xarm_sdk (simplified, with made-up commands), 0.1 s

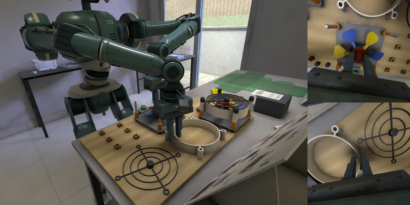R 579 27 65, 8 -2 -100, -23 -97 0, 17. L 417 95 96, 0 0 -100, 1 -100 0, 24. Base. Camera 912 -298 394, -73 54 -42, 61 79 -4
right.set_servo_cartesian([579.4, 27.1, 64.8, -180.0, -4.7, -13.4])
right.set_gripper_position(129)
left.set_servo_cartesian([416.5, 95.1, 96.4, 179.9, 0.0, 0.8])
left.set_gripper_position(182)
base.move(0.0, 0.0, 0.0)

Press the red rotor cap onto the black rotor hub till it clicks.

right.set_servo_cartesian([580.0, 26.6, 56.5, -179.9, -4.8, -13.4])
left.set_servo_cartesian([416.5, 96.0, 95.4, 180.2, 0.6, 1.4])
left.set_gripper_position(0)
base.move(-0.1, 0.0, 0.0)
